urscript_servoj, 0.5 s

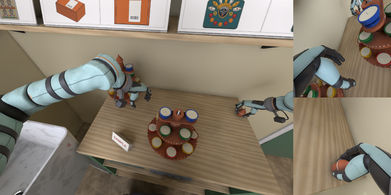R joints 58 82 -67 68 146 -51 -49, 562 -475 780, 0 0 -100, 77 64 0, 20, tips 13 24 104, 18 56 105, 3 57 105. L joints 77 52 -48 119 94 -88 56, 480 48 944, 0 0 -100, -64 77 0, 49, tips 13 -8 104, 18 -70 105, 4 -70 105. Torso joints 175. Base. Camera 193 3 1289, 67 5 -74, 6 -100 -1
servoj([1.0150, 1.4227, -1.1619, 1.1787, 2.5499, -0.8897, -0.8530]) # right
rq_move(192) # right
set_thumb([0.013, 0.024, 0.104]) # right
set_index([0.018, 0.056, 0.105]) # right
set_middle([0.003, 0.057, 0.105]) # right
servoj([1.3358, 0.9119, -0.8361, 2.0855, 1.6479, -1.5344, 0.9693]) # left
rq_move(100) # left
set_thumb([0.013, -0.008, 0.104]) # left
set_index([0.018, -0.070, 0.105]) # left
set_middle([0.004, -0.070, 0.105]) # left
set_torso([0.175])
set_base([0.000, 0.000, 0.0000])

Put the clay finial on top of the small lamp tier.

servoj([1.0546, 1.5703, -1.1460, 1.4606, 2.5004, -0.9075, -0.7525]) # right
rq_move(242) # right
set_thumb([0.014, 0.038, 0.100]) # right
set_index([0.017, 0.046, 0.102]) # right
set_middle([0.004, 0.052, 0.104]) # right
rq_move(99) # left
set_thumb([0.013, -0.009, 0.104]) # left
set_base([0.000, 0.000, 0.0001])
